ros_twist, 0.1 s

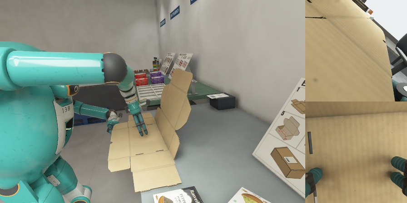R 444 65 821, 24 -3 -97, -1 -100 3, 92, tips 0 -54 146, 12 54 147, -12 55 147. L 308 116 767, 17 -97 -19, -79 -25 56, 6, tips 0 12 145, 12 -11 147, -12 -11 147. Base. Camera 402 -735 1197, 12 95 -29, 98 -16 -9

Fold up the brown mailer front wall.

right_twist: {linear: {x: 0.000, y: 0.000, z: 0.000}, angular: {x: 0.00, y: 0.00, z: 0.00}}
right_gripper: {position: 0.094}
right_thumb: {thumb_x: 0.000, thumb_y: 0.000, thumb_z: 0.000}
right_index: {index_x: 0.000, index_y: 0.000, index_z: 0.000}
right_middle: {middle_x: 0.000, middle_y: 0.000, middle_z: 0.000}
left_twist: {linear: {x: -0.030, y: 0.000, z: 0.075}, angular: {x: 0.00, y: 0.00, z: 0.00}}
left_gripper: {position: 0.007}
left_thumb: {thumb_x: 0.000, thumb_y: 0.000, thumb_z: 0.000}
left_index: {index_x: 0.000, index_y: 0.000, index_z: 0.000}
left_middle: {middle_x: 0.000, middle_y: 0.000, middle_z: 0.000}
cmd_vel: {linear: {x: 0.000, y: 0.000}, angular: {z: 0.00}}
